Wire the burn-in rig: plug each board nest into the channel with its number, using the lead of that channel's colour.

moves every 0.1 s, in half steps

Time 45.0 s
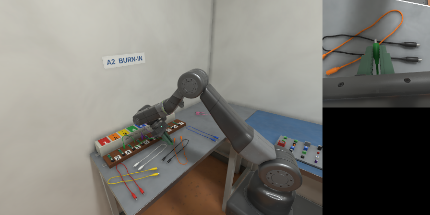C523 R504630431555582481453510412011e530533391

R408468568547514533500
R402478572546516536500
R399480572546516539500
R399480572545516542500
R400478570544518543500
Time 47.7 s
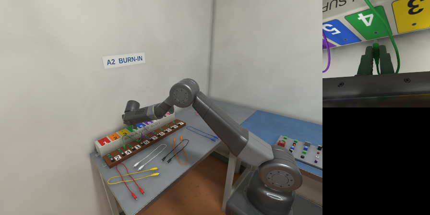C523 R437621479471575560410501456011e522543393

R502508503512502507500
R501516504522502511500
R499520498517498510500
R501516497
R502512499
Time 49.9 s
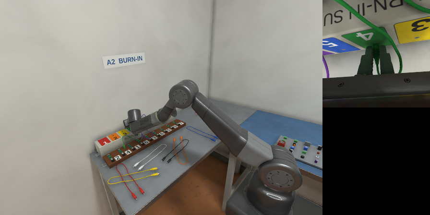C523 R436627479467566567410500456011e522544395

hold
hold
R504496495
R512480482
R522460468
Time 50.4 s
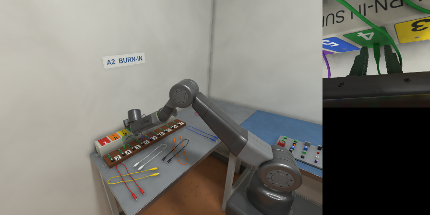C523 R437626478467566567410500456028e523542394

R546450454495500496500
R573456450488500489509
R596478463478500481500
R613504478470498477500
R621516485466498475500
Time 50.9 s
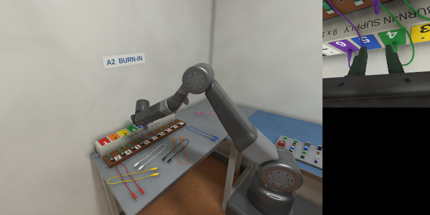C523 R457618467475579557411504455037e535526387

R622516487465498473500
R621516485465496473500
R621516485466496475500
R622516484466496475500
R622514484465496473500
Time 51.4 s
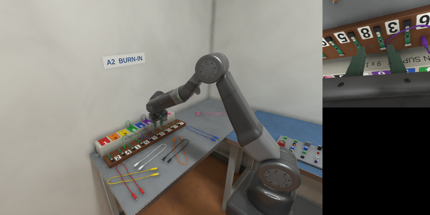C523 R490623464494596528414510449037e548519389

R624512486463496474500
R624512486464496476500
R622512484464496476500
R621510483464496476500
R621510485464496476500
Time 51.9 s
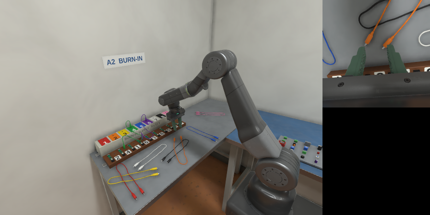C523 R523626459515599496419510442037e556518397

R621510485463496477500
R621508485463496477500
R621508485464496479500
R621506485464496479500
R621508485464498479500
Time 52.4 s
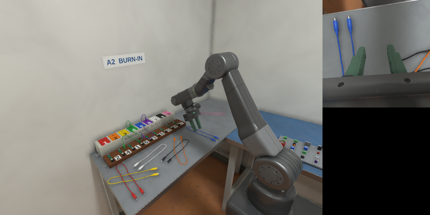C523 R555628456534587465423505437037e562521408

R615514487465498478500
R601520489468496481500
R569530491478498489500
R540534495488500493500
R517522496495498496500
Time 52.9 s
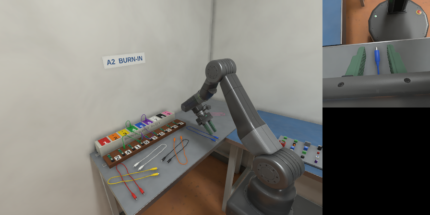C523 R577635453545571447424500435037e565529420

hold
hold
hold
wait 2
R498500497
hold
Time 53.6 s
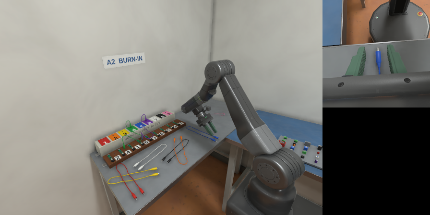C523 R578636453546571447425500434037e565529420

hold
hold
R501516497500500500485
R501532497
R501538497
R501536497
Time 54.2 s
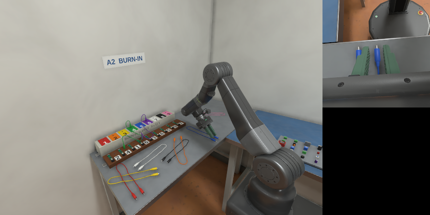C523 R577642453546570446425500434022e563532423

R501534497
R499526498
R499514498
hold
R501502497503500501478
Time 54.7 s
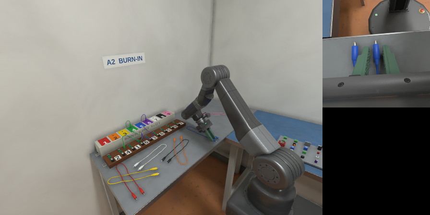C523 R577647453547570446425500434022e562536426

hold
R501502497500500500500
hold
hold
hold
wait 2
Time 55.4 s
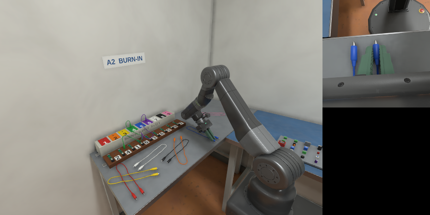C523 R577647453547570446425500434011e562536425

R495478503505500504500
R481456511510500510500
R450452522517498525500
R418462536526496538500
R405474545532496543500
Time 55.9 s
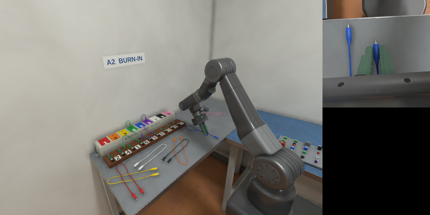C523 R564638459531586460427494432011e564527417

R402482548535496544500
R397486548536494546500
R397486548536494546500
R400484549538494545500
R398482550539494543500
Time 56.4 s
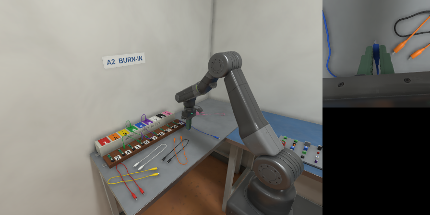C523 R536634473493599492434490425011e565520408

R398482550539494543500
R398480550539494543500
R400478549539494543500
R402478548541494542500
R403488547540494541500
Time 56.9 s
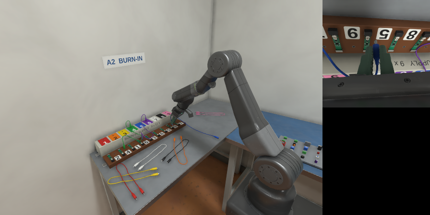C523 R508629487455586526442494419011e563519405

R410500542538496537500
R440518529528498527500
R471532515516500513500
R492524506506500505500
R498508501
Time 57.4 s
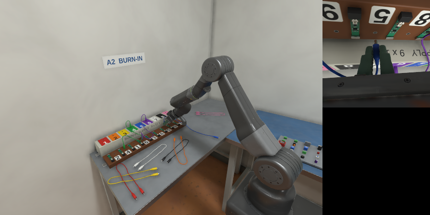C523 R497633492442571539444499417011e559524410

hold
hold
hold
hold
hold
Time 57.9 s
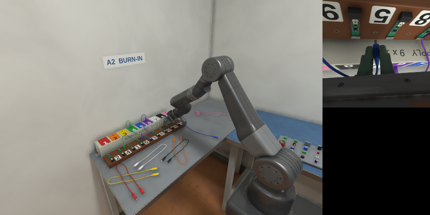C523 R497633493442571539444499417011e559524410

hold
hold
hold
hold
hold
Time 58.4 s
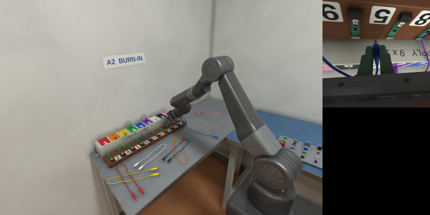C523 R497634493442571539444499417011e559524410

hold
hold
hold
hold
R501508497503500501500
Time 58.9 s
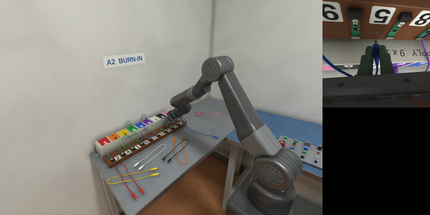C523 R497634493442571539444499417011e559524410

R499518498504500502500
R499518498
R500514500
R502512499
R501512497
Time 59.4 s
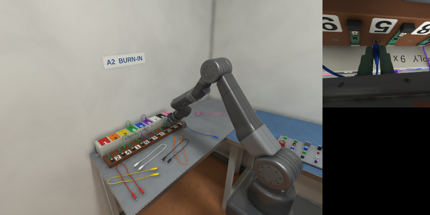C523 R497638493441570540444500417011e558526412

R501516497
R501524497
R501532497
R499532498
hold
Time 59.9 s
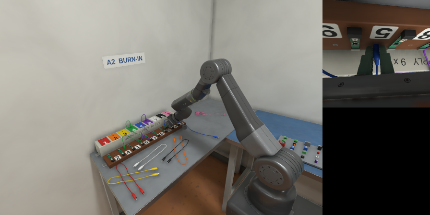C523 R497640492440569541444500417011e558527414

hold
R501514497
R501506497
R501500497
R501498497
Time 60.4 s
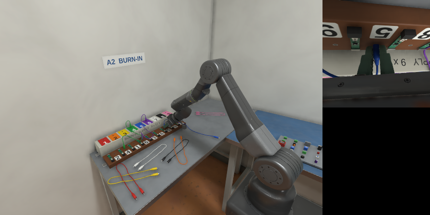C523 R497640493441570540444500417011e558527413

R501496497
hold
hold
R501498497500498500510
R501500497500498500517
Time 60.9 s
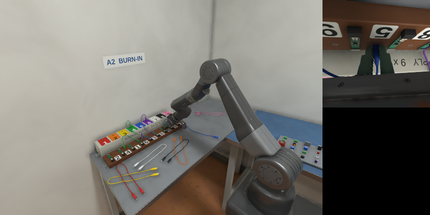C523 R497640493441570540444500417011e558527413

hold
hold
hold
R503496498
R515478490
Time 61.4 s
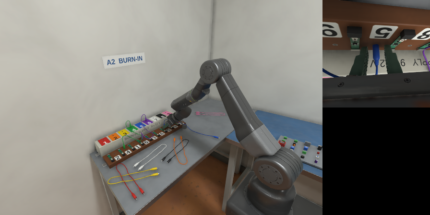C523 R497639492441570539445500417028e558527413

R530460480499500498509
R555448470494500492500
R576450463489500483500
R589470461480500470500
R596494463472500459500
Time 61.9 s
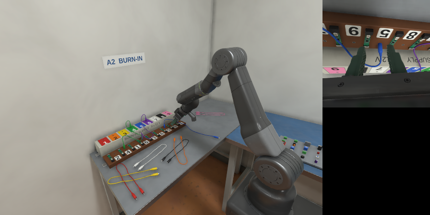C523 R513629484450580532445499416037e567516403

R598508467470502453500
R598508470470502453500
R597506468470500453500
R598504467470500453500
R600504466470500453500
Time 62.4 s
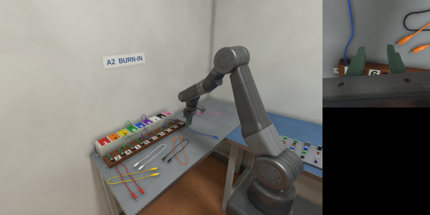C523 R542631475494600504445500417037e569515402

R598502467468500454500
R597500468468500454500
R597500465469500451500
R597498465469500451500
R596498466468500454500
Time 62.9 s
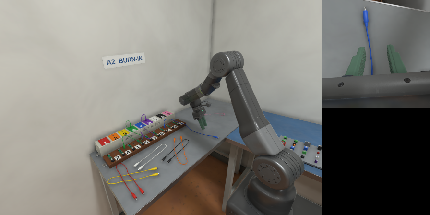C523 R568631466536590476444500417037e568520409

R592502468470500455500
R585512471472500459500
R560524478480500470500
R534532486489500481500
R514520493496500491500
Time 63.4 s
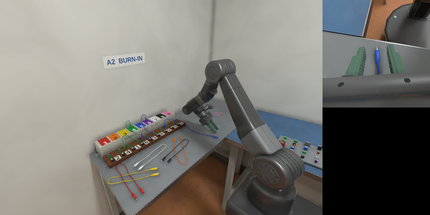C523 R584636460559571461444500417037e565529420

R505506497
hold
hold
R499516498500500500485
R501532497
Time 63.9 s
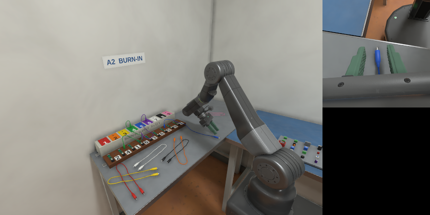C523 R585639460559571460444500417037e565530421

R501538497
R501536497
R501534497
R501526497
R501514497
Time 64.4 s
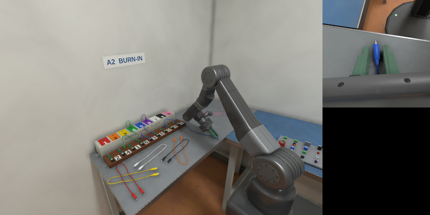C523 R585647460559570460444500417022e562535425

hold
R501502497501502502478
hold
hold
R502502499500500500500
